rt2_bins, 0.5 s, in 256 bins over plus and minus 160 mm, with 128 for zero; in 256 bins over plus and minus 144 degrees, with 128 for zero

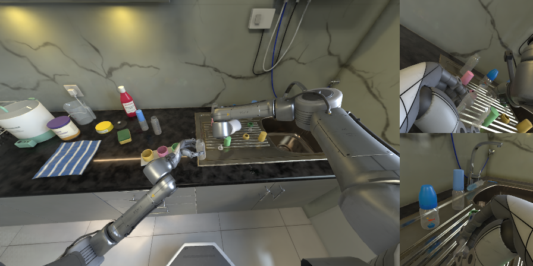R 745 -200 915, 59 2 -81, 31 -93 20, 11, tips 16 36 134, 26 62 135, 7 64 135, -11 45 64. L 550 -15 957, 19 -93 -31, -98 -20 0, 33, tips 14 -25 134, 25 -74 135, 7 -75 135, -11 -74 131. Camera 137 -2 1470, 71 -2 -70, -3 -100 0

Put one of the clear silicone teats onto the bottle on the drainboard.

0 73 180 176 127 131 145 255 128 129 128 128 127 128 128 127 127 128 129 127 128 128 128 128 128 128 209 128 128 128 128 128 128 128 128 128 128 128 128
